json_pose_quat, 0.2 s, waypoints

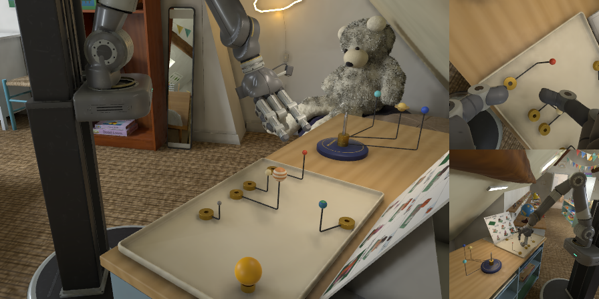R 509 -225 850, 36 -19 -91, 11 -96 24, 42, tips 0 -34 157, 30 124 158, 0 31 160, -30 124 157. Base. Camera 237 -1188 1207, 12 92 -38, 99 -13 0
{"arm": {"position": [0.509, -0.225, 0.850], "rotation": [0.111, 0.975, 0.078, 0.174], "gripper": 0.042, "thumb": [0.000, -0.034, 0.157], "index": [0.030, 0.124, 0.158], "middle": [0.000, 0.031, 0.160], "ring": [-0.030, 0.124, 0.157]}, "base": [0.000, 0.000, 0.000]}

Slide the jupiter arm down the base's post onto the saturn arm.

{"arm": {"position": [0.465, -0.249, 0.840], "rotation": [0.100, 0.976, 0.094, 0.169], "thumb": [0.000, -0.035, 0.157], "index": [0.030, 0.125, 0.156], "ring": [-0.030, 0.124, 0.158]}}
